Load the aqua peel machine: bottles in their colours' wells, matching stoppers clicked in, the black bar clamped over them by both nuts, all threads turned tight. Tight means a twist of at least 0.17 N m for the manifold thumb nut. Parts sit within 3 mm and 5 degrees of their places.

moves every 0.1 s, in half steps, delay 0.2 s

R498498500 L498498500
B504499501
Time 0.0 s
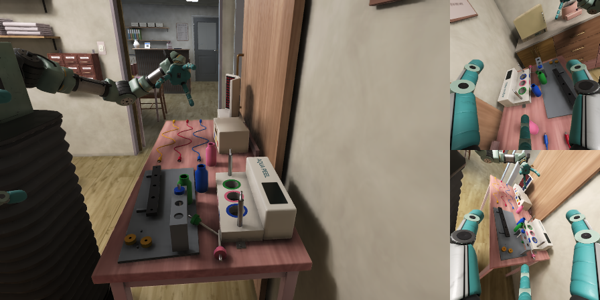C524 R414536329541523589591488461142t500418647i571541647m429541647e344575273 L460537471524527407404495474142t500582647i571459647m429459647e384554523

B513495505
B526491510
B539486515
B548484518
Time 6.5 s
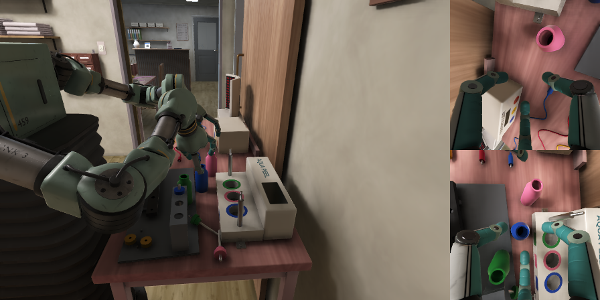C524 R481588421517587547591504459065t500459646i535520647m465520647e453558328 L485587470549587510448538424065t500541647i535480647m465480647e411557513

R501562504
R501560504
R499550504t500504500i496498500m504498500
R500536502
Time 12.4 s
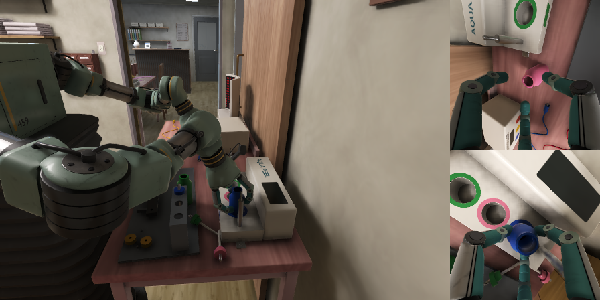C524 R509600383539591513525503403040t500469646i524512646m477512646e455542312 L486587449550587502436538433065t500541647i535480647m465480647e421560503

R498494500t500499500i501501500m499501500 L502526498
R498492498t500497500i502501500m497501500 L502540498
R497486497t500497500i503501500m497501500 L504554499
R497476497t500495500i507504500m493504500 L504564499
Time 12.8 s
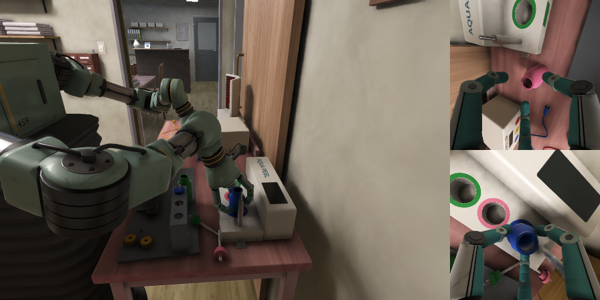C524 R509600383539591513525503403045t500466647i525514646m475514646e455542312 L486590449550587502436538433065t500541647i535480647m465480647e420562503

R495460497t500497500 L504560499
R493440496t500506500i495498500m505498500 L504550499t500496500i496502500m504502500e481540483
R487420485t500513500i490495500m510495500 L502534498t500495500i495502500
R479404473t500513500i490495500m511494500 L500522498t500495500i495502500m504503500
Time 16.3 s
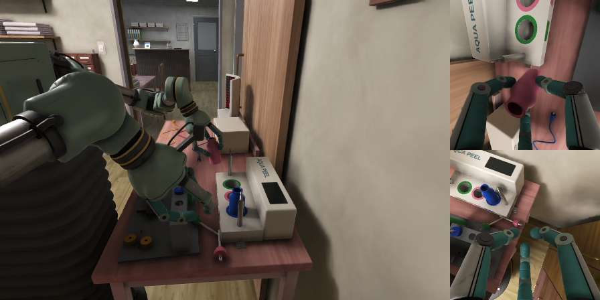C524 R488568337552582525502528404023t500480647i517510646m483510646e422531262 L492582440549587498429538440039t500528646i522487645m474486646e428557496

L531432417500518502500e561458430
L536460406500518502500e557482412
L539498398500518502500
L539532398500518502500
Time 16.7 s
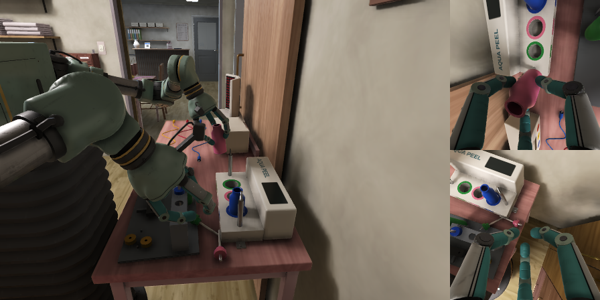C524 R488568337552582525502528404023t500480647i517510646m483510646e422531262 L497569427546588493423536448039t500528646i522487645m475485646e439548486

L536566404500516502500
L532588413500514502500
L527592426500510500500
L522584439500508500500
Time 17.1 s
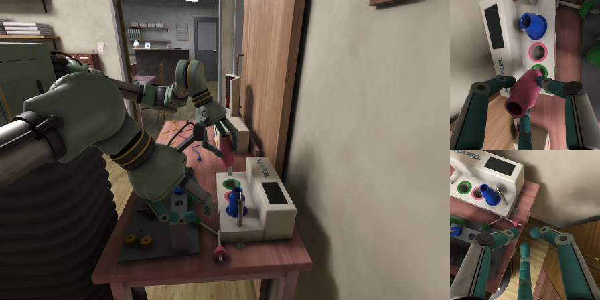C524 R488568337552582525502529404023t500480647i517510646m483510646e422531262 L503577411544589489418535455039t500528646i522487645m475485646e443554471

L514564454500504498500
L509546467m516512492
L504524480
hold
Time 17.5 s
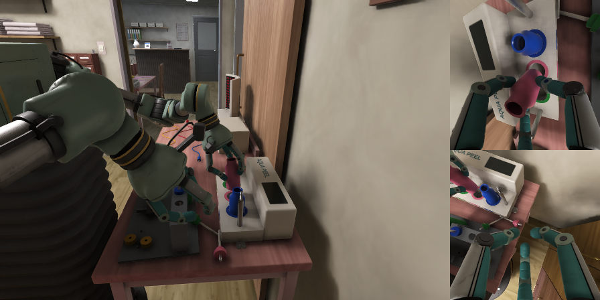C524 R488568337552582525502529404023t500480647i517510646m483510646e422531262 L507589402543589487416535458039t500528646i522487645m475486646e442561463

hold
hold
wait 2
L497496503i489507496m515512493
hold
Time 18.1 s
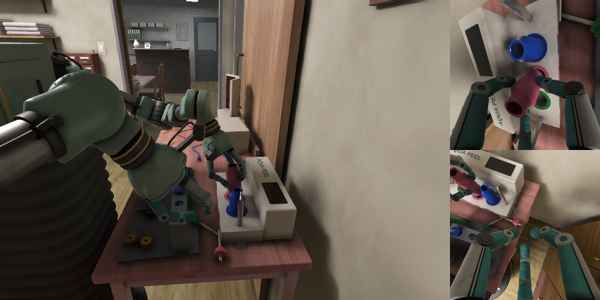C524 R488568337552582525502529404023t500480647i517510646m483510646e422531262 L507591400544589487416535458039t500528646i522487645m475486646e442562461

hold
L497496503502500502500
L500498502503500505500
L500500502504500509500
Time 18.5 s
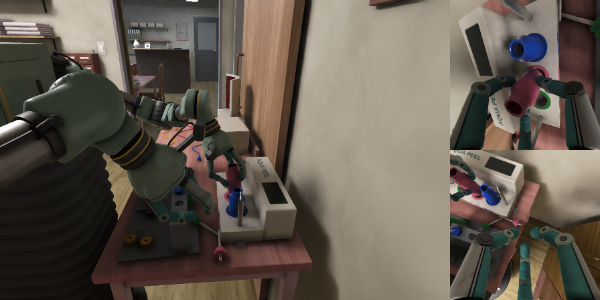C524 R488568337552582525502529404023t500480647i517510646m483510646e422531262 L507591401544589488416535458039t500528646i522487646m475486646e442562462

L502504500508500512500
L502510502508500512500t499487495m516512492
L502516502508500512500
L502522502506500510500
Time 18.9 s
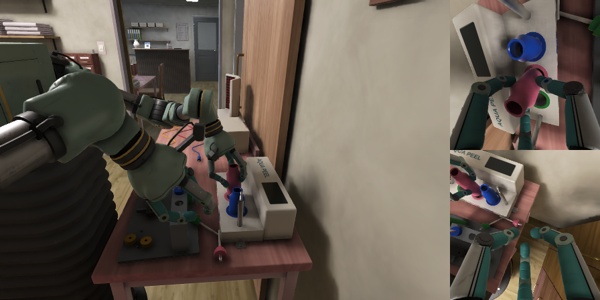C524 R488568337552582525502529404023t500480647i517510646m483510646e422531262 L508592401538592491414532459039t500528646i522487646m475486646e444560459

L500528502
L498530502
L497530503
L498524502t499486495i489506496
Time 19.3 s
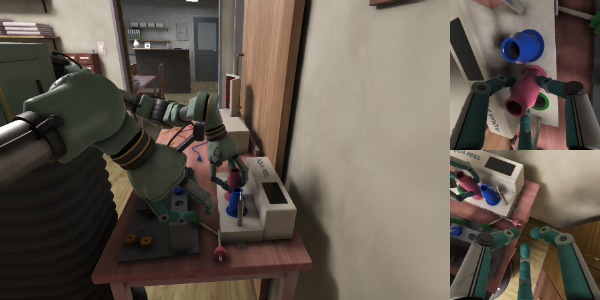C524 R488568337552582525502529404023t500480647i517510646m483510646e422531262 L508597401534594493413529460039t500529646i523487646m475486646e444560457

L498518502
hold
hold
hold
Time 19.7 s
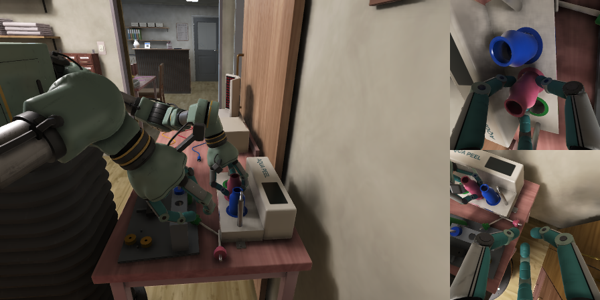C524 R488568337552582525502529404023t500480647i517510646m483510646e422531262 L508601401534594493413529460039t500528646i523487646m475486646e443563457

hold
Lt500493498i495503498m508507497
Lt500499500i499500500m501500500
L497494503t500501500i501499500m499499500
L497492503t500502500i502499500m498499500e500502492
L498486502t500504500i503498500m497499500
L496480501t500506500i507496500m495497500
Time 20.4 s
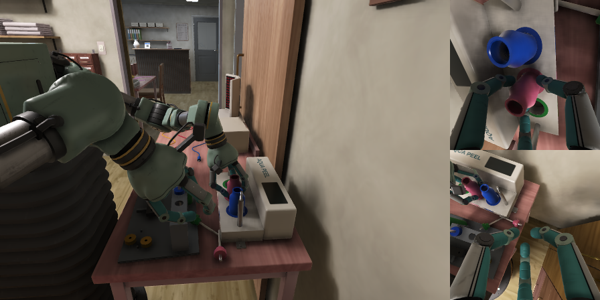C524 R488568337552582525502529404023t500480647i517510646m483510646e422531262 L508601401534594493413529460044t500531647i524486646m473484646e443563457

L496464501m496498500
L491448502i505497500
L481430504m499499500
L466422505498498498500t500504500i504497500m497498500
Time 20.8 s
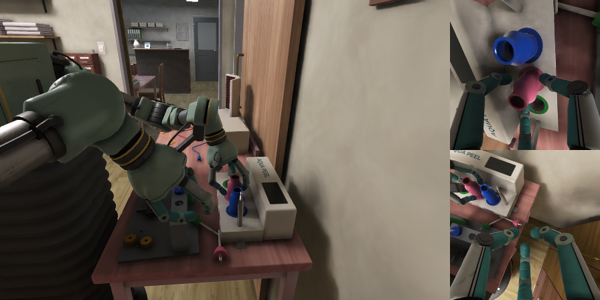C524 R488568337551582525502529404023t500480647i517510646m483510646e422531262 L508596401535594493413529460056t500536647i531483646m469482646e443561457

L443422506497496493500i504497500m496497500
L421432507496494491500
L396450507494494488500t500502500m498499500
L377468509494492488500t500501500
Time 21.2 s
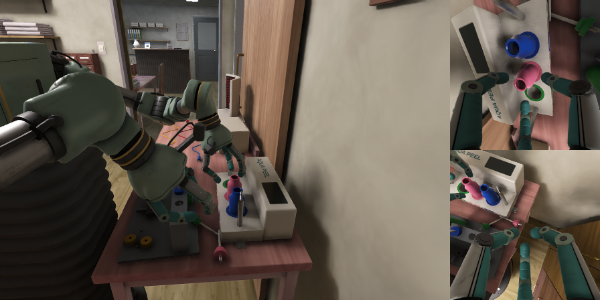C524 R488568337551582525502529404023t500480647i517510646m483510646e422531262 L501585401537592493415531458064t500540647i535480646m465480646e445556462

L369488509494492488500e485496556
L371500510494490488500e486500546
L383512509494492490500
L400516506494492490500
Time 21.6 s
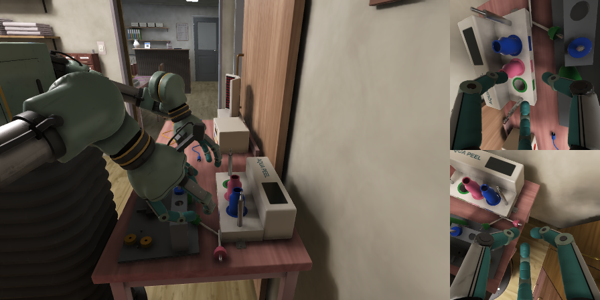C524 R488568337552582525502529404023t500480647i517510646m483510646e422531262 L482581403544589491419536454065t500541647i535479646m465480646e443554471

L423516505
L446510504497496495500
L469504503
hold
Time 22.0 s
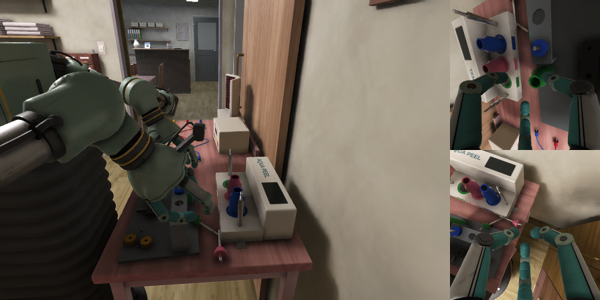C524 R488568337552582525502529404023t500480647i517510646m483510646e422531262 L468584403549587491423538450065t500541647i535479646m465480646e441554475

hold
hold
L498498502
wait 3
L498500502
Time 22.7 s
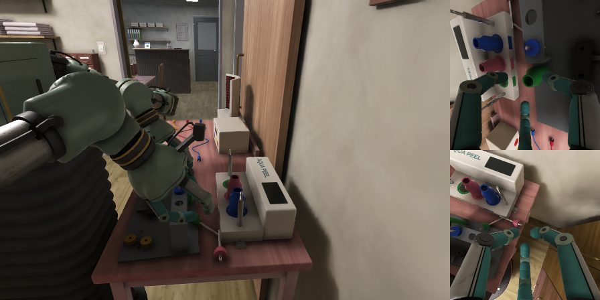C524 R488568337552582525502529404023t500480647i517510646m483510646e422531262 L467584403549587491423538449065t500541647i535479646m465480646e441554475

hold
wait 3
L498504502
L500512500
L502528500e482544496
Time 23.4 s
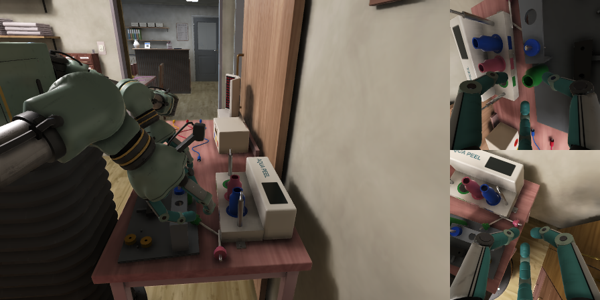C524 R488568337552582525502529404023t500480647i517510646m483510646e422531262 L467584403549587491423538449065t500541647i535479646m465480646e441554475

L504542501e475558494
L506556499e464574494
L506564499e461574493
L504560499e462566496
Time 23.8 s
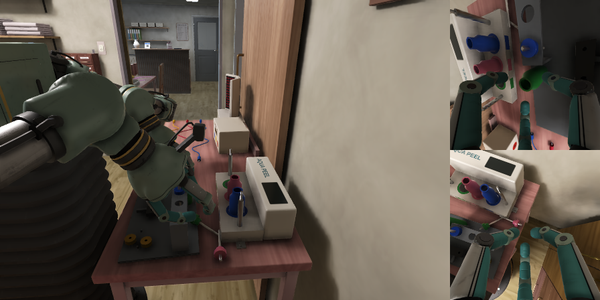C524 R488568337551582525502529404023t500480647i517510646m483510646e422531262 L468591403549587491423538449065t500541647i535479646m465480646e438562475

L502552500t500496500i497502500m503502500e468554497
L502536500t500495500i496502500m504502500e476536499
L500522502t500495500i496502500m504502500e484524498
L500510502t500495500i496502500m504502500
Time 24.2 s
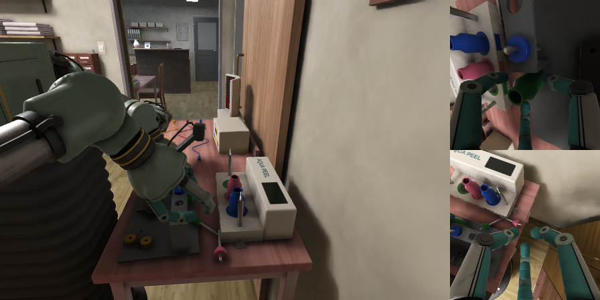C524 R488568337551582525502529404023t500480647i517510646m483510646e422531262 L469600403549587491423538449060t500538647i533481646m467481646e433571474

L498504502t500495500i496502500m504502500
L498502502t500495500i496502500m504502500
Lt500495500i496502500m504502500
L498500502t500495500i496503500m504502500
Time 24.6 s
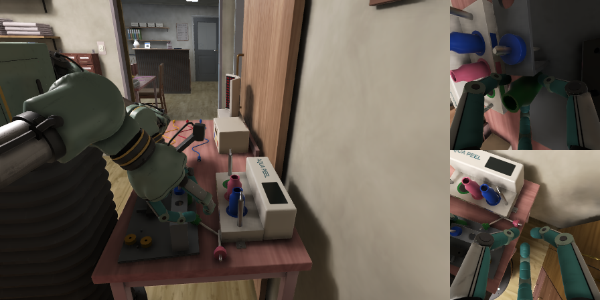C524 R488568337551582525502529404023t500480647i517510646m483510646e422531262 L469602403549587491423538449049t500532647i529483646m471483646e432573474

Lt500495500m504503500
Lt500498499m503502499
Lt500493497i491505496m509506496
Lt500488495i485509493m515509493
Lt500487495i483509493m516510493
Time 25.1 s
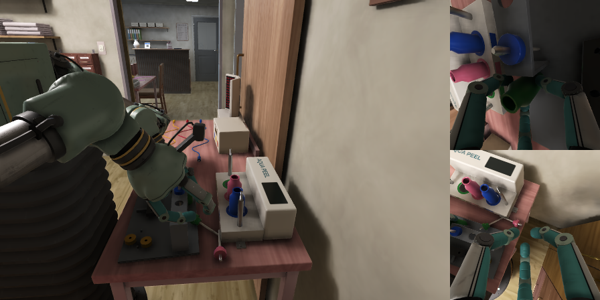C524 R488568337552582525502529404023t500480647i517510646m483510646e422531262 L469602403549587491423538449044t500528647i527484647m474484647e431573474

R499502504500504500500 L500494502i485508494
R501510506502512502500 L502488502
R504528511505524505500t500502500i499499500m501499500 L509476506
R509546516506536510500t500506497i493496497m506496497 L520462511
